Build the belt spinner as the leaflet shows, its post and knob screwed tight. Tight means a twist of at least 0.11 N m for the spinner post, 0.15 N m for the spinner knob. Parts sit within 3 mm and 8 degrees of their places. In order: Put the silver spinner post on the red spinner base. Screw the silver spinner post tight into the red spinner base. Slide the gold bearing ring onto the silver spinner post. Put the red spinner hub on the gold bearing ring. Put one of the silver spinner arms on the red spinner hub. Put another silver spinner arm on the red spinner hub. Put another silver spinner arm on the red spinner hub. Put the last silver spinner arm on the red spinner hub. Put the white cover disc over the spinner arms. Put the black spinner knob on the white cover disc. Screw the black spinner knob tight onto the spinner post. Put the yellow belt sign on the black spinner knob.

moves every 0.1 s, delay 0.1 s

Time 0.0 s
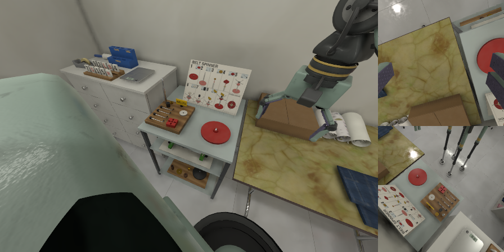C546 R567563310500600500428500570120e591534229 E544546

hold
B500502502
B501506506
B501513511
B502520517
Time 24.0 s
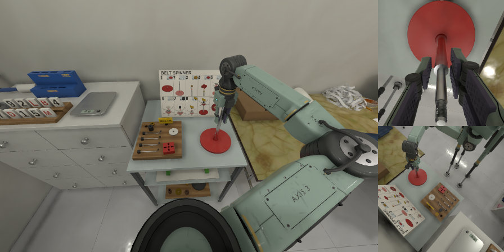C546 R539604363500600500592500540026e580559284 E497545

R501500500500441500500
R501501500500441500500e500499499
R501500500501441500500e500493496
R500499500500440500500
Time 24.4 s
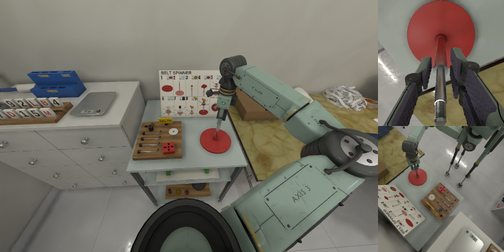C546 R540604363500600500531500595026e580559284 E497545

R500500500500440500500e500504502
R500501501500441500500e499497500
R500500501500440500500
R500499500500440500500
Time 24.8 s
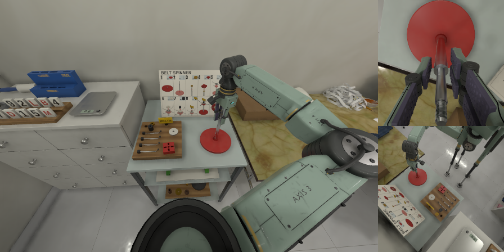C546 R540603363500600500448500586026e580558284 E497545

R500500500500443500500e500501501
R500500500500455500500e499491498
R500500500500468500474
R500500500500482500500
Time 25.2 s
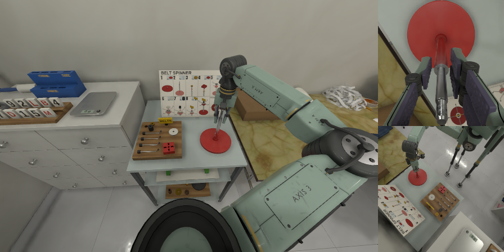C545 R540604363500600500404500529026e580558284 E497545

R500501501500491500500
R500500500
R500500500500502500500
R500500500500513500500
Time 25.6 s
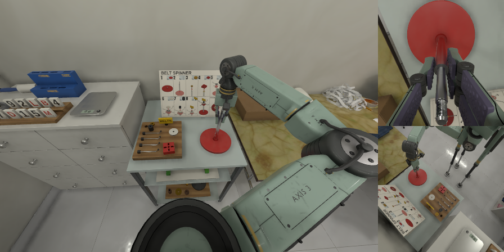C545 R540604364500600500402500518017e580558284 E497545

R500500500500527500500
R500500500500542500500
R500500500500553500500
R500500500500558500500
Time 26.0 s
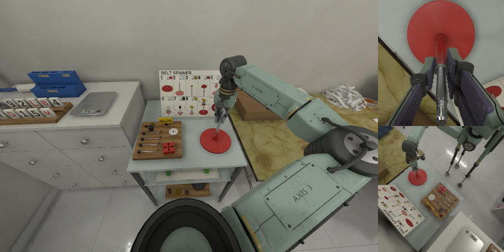C545 R540604364500600500419500559016e580556284 E497545

R500500500500561500500e496482495
R500500500500560500500
R500500500500561500500
R500500500500560500500e498494500
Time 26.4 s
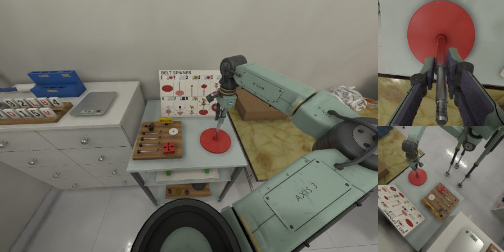C545 R540604363500600500492500600016e578549282 E497545

R500500500500560500500e500499500
R499500500500560500500
R499500500500560500500e500501501
R500500500500560500500
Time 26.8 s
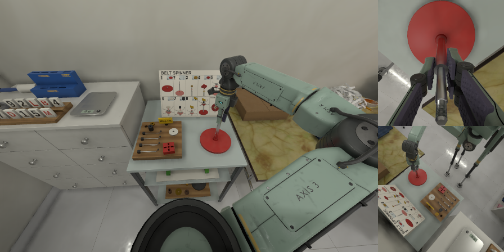C545 R540604363500600500571500571016e577546281 E497545

R500500501500561500500e501506502
R500500500500561500500e500502501
R500500501500560500500e499499501
R500500501500560500500e500501501
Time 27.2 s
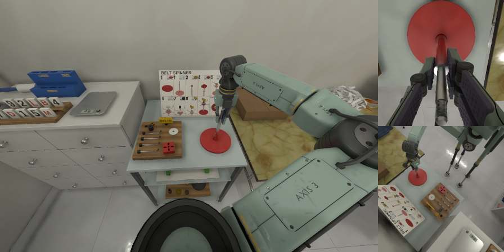C545 R539604363500600500600500493016e578548281 E497545

R500500501500561500500
R500500501500561500500e500501501
R500500501500561500500e500501501
R500500501500560500500e499497500
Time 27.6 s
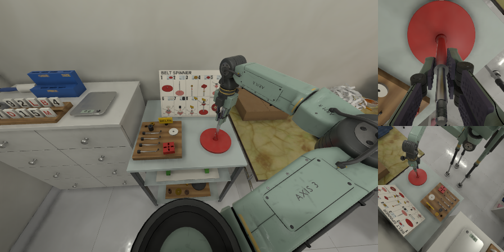C545 R539604363500600500559500419016e578547282 E497545

R500500501500560500500e500501501
R500500501500560500500
R500500501500558500500
R500500500500546500500e496489498
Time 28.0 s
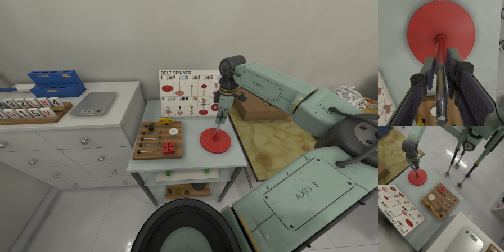C545 R539604364500600500478500403016e577547282 E497545

R500500500500533500500
R500500500500517500500
hold
hold
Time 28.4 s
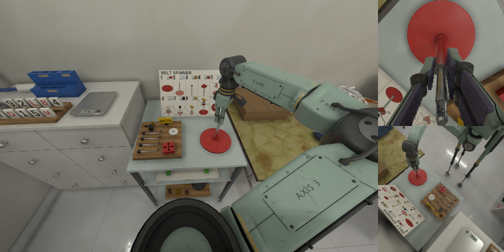C545 R539604364500600500441500419016e576543281 E497545

hold
R500500500500499500510
hold
R500500500500498500500
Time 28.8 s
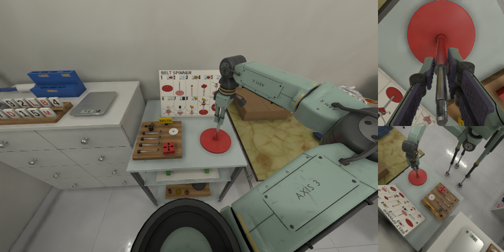C545 R539604364500600500441500419021e576543281 E497545

R500500500500495500500
R500500500500485500500
R500500500500473500500
R500500500500458500500
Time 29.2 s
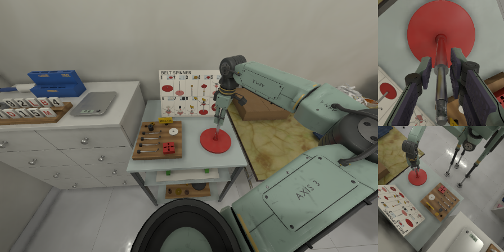C545 R539604363500600500454500411026e576544281 E497545

R500500500500446500500
R500500500500441500500
R500500500500441500500
R499500500500440500500
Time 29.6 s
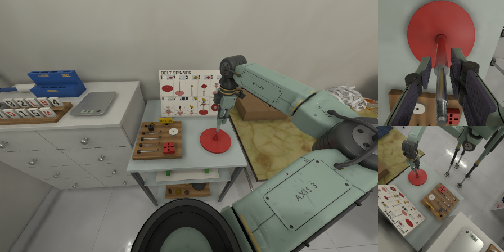C545 R539604363500600500526500404026e578549282 E497545

R500500500500440500500
R500500500500440500500
R501500499500441500500e503516504
R500501499500440500500
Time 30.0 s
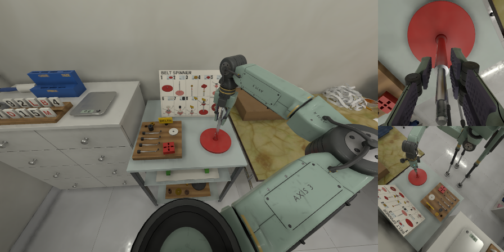C545 R539603363500600500590500457026e579555283 E497545

R500501500500441500500e501504500
R500500500500441500500e499495499
R501499500501441500500
R501500500500441500500
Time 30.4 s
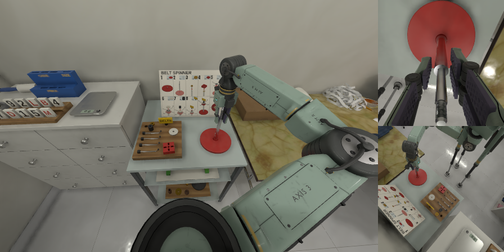C545 R540604363500600500591500541026e580557284 E497545

R500501500500442500500e500498499
R500500500500440500500
R501499499500441500500
R500500500500441500500e500500500
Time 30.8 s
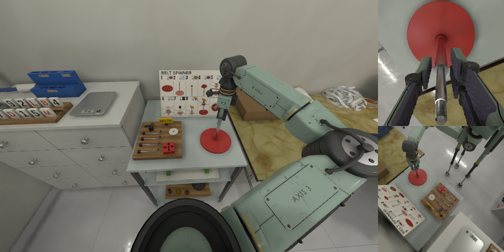C545 R540604363500600500530500596026e580558284 E497545

R500500501500441500500e499492498
R500500500500441500500
R500500500500441500500
R500501501500440500500e500498499
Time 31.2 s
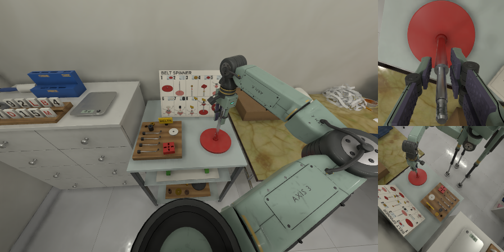C545 R540604363500600500448500586026e580558284 E497545

R500500501500442500500
R500499500500455500500
R500500500500467500474
R500500501500482500500
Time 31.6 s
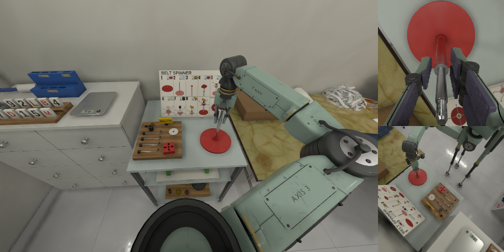C545 R540604363500600500404500530026e580559284 E497545

R500500500500491500500
hold
R500501500500502500500
R500501500500514500500e499494499
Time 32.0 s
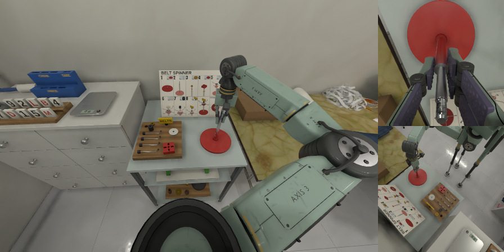C545 R540604364500600500402500518017e580560285 E497545

R500501500500527500500
R500501499500543500500
R500501499500554500500
R500501499500559500500
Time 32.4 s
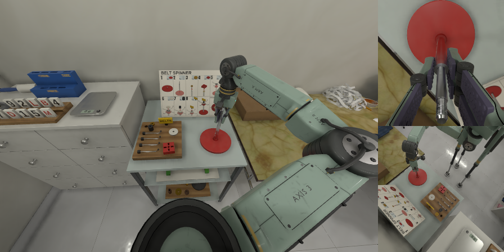C545 R540604363500600500420500560016e580557284 E497545

R500501500500559500500
R500501500500560500500
R500501500500560500500
R499501500500560500500
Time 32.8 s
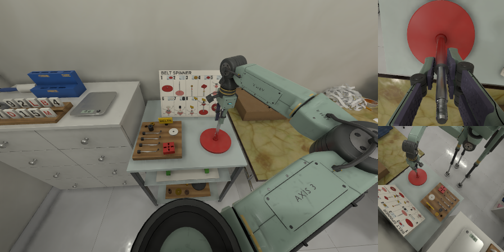C545 R540604363500600500491500600016e579552282 E497545

R499501500500561500500
R499501500500560500500e499497500
R499501500500560500500
R499501501500560500500e501505502
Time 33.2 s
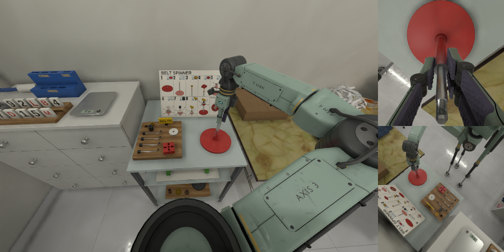C545 R540604363500600500570500572016e578547281 E497545

R499501501500561500500
R500501501500560500500e500502501
R500501501500560500500e501503500
R500501501500560500500
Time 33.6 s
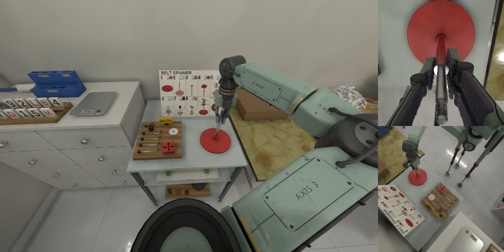C545 R539604363500600500600500493016e577547282 E497545

R500501501500561500500e501502500
R500501501500561500500e501502500
R500501501500561500500e500500500
R500501501500561500500e501502500
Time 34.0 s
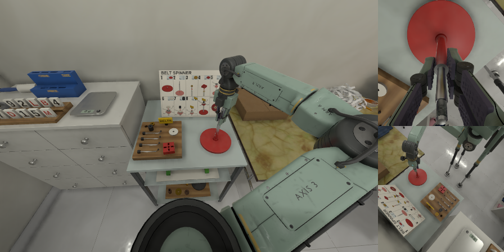C545 R539604363500600500559500419016e577547282 E497545

R500501501500560500500
R500501501500560500500e500502501
R501501501500558500500e501503500
R501501501500546500500
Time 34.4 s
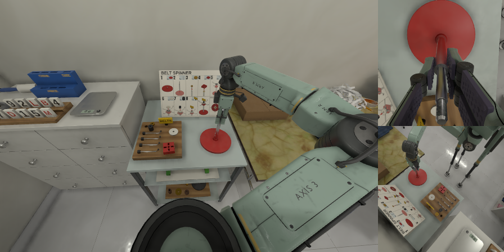C545 R539604364500600500477500403016e577547282 E497545

R500501500500532500500
R500501500500517500500
hold
hold
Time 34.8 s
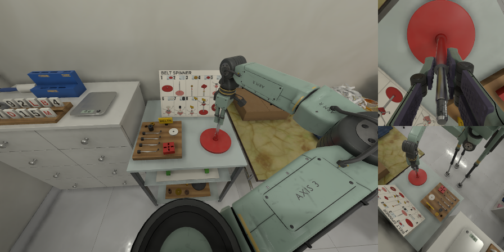C545 R539604364500600500441500419016e577545281 E497545

R500501500500499500510
hold
R500500500500498500500
R500499500500495500500
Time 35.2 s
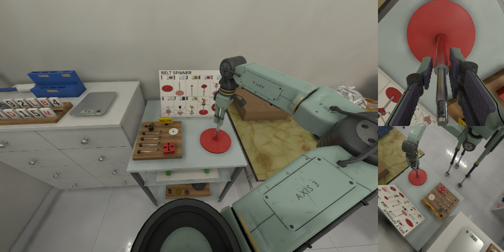C546 R539604364500600500441500419026e577545281 E497545

R500499500500484500500
R500500500500472500500
R500500500500458499500
R500500500500447500500e504516504
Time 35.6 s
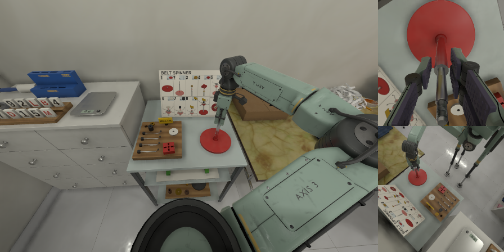C545 R540604363500600500466500406026e577547281 E497545

R499500500500441500500
R500500500500440500500
R500500500500440500500
R500500500500441500500
